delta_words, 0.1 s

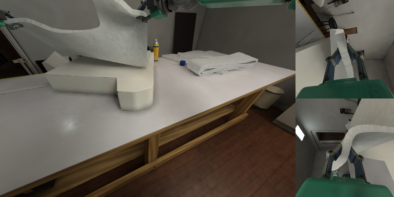R -38 -26 579, -73 20 65, 5 97 -24, 8. L -631 4 602, -10 25 96, -2 -97 25, 10. Base. Camera 375, 0 62 79, 100 0 0

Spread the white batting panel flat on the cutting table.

R left 7 up 20 away 25 tipnear 1 ccw 1 tipleft 1 close 8 L left 6 up 20 away 6 tipnear 1 ccw 1 close 10 B500500500
